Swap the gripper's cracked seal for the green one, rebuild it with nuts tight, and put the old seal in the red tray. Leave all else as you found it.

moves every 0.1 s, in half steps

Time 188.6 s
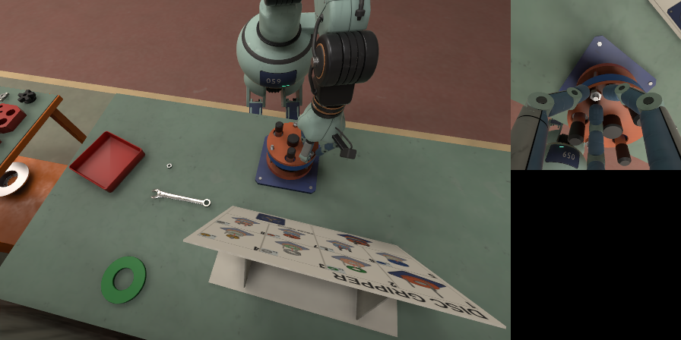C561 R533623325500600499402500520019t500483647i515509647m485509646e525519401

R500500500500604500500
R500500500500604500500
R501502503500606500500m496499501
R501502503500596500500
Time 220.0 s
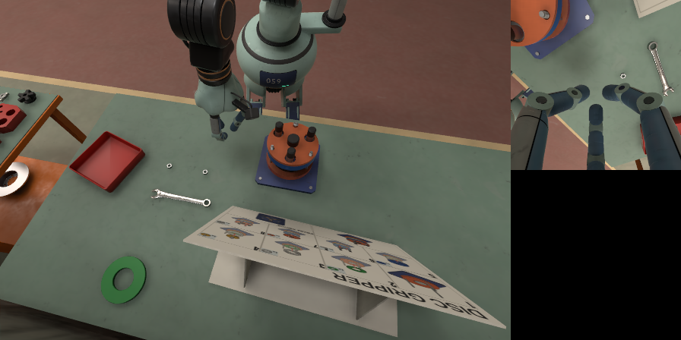C561 R484610334499600499402499480019t500483647i515509646m485509646e509514410

R574500526501600498500
R574500526501600498500
R574500524501600498500
R576500524501600498500
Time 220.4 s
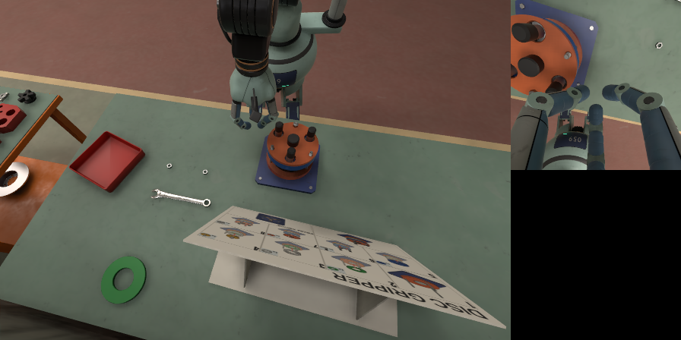C561 R500611339500600499415501553019t500483647i515509646m485509646e515510416

R574500526500598500500
R576500526500598500500
R576500526501584498500
R574502526501562498500
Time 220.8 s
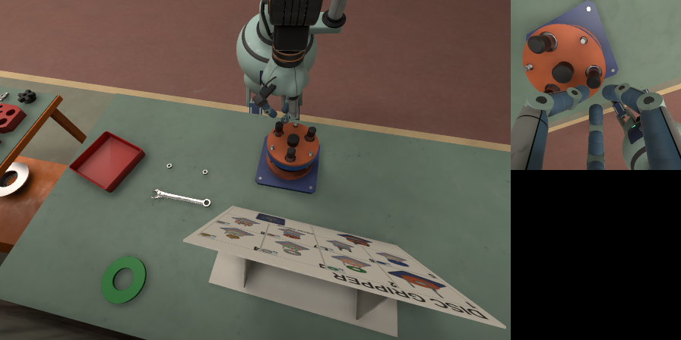C561 R517611345500600498465501594019t500483647i515509646m485509646e519507421

R565510521501534498500
R550516516501512498500
R527512509
R510504503
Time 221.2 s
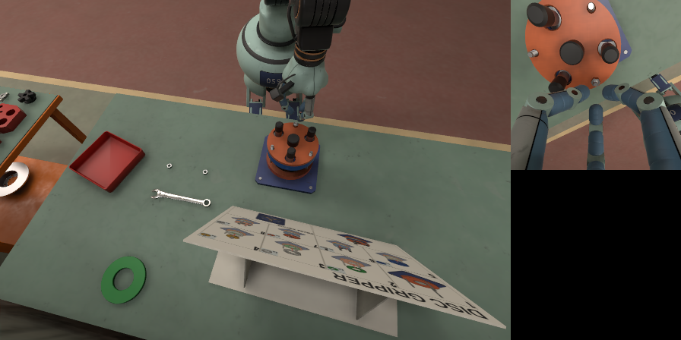C561 R526613348500600499475501597019t500483647i515509646m485509646e522506423

hold
hold
R500524500
R500548500
R500550500
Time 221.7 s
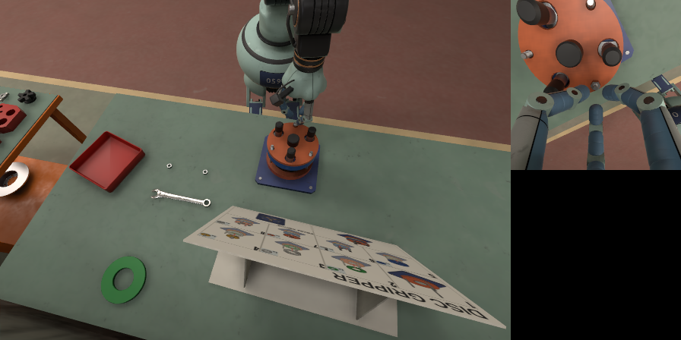C561 R526618348500600499474501597019t500483647i515509646m485509646e522507421

R500538500
R500520500
hold
hold
Rt500505500i496498500m504498500
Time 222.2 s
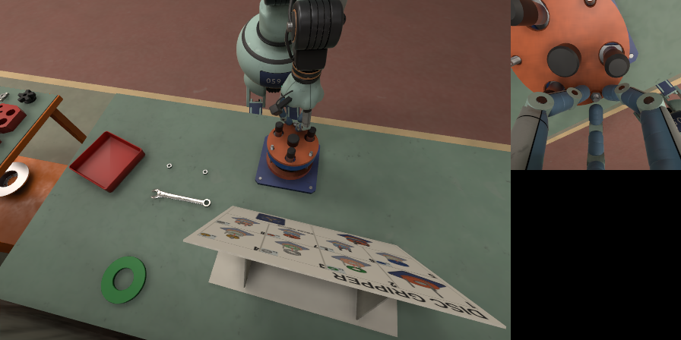C561 R526623348500600499474501597019t500483647i515509646m485509646e522508418

hold
Rt500505500i496498500m504498500
Rt500501500i496498500m504497500
Ri496497500m504497500
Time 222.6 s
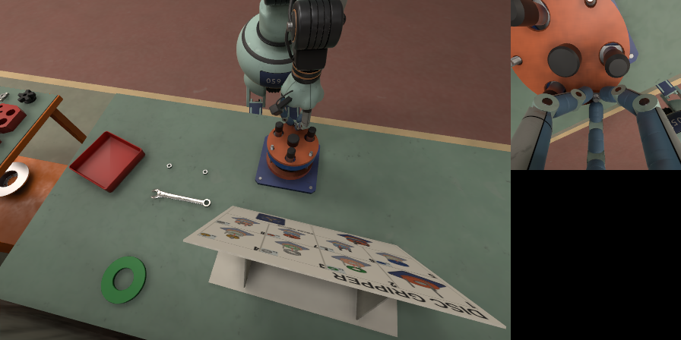C561 R526623347500600499474501597010t500487647i511507647m489506647e522508418

Ri501500500m504497500
Rt500505498i497498498m503498498
Rt500507497i494496496m506497496
R500502500500478500500t500505498i495497497m503499497
R500500500500436500500
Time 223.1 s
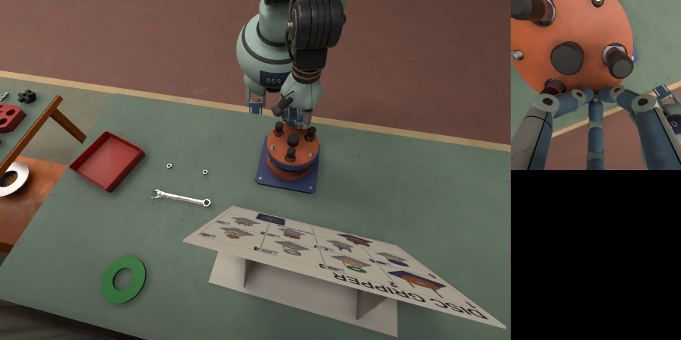C561 R526623348500600499462501592007t500488647i510506646m491505646e522508418

R500500500500406500500t500504498m503498498
R500502500499396502500t500505498m504498498
R499502502499396502500i496497498m504498498
R499502502502396501500i496496498m505498498
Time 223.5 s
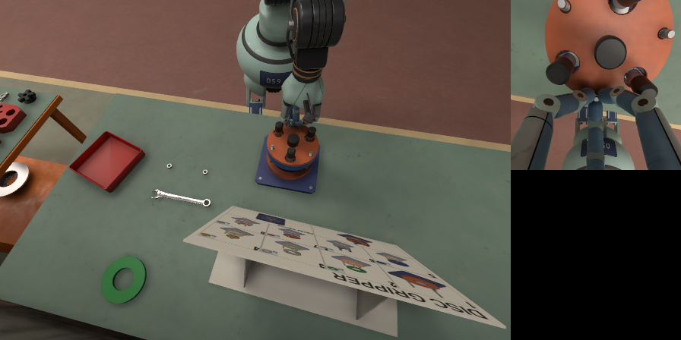C561 R526623348500600498413501549005t500490646i509506645m491504645e522508418

R500504500502396501500
R500504500500396500500
R500504500500396500500i496497498
R500504500500396500500
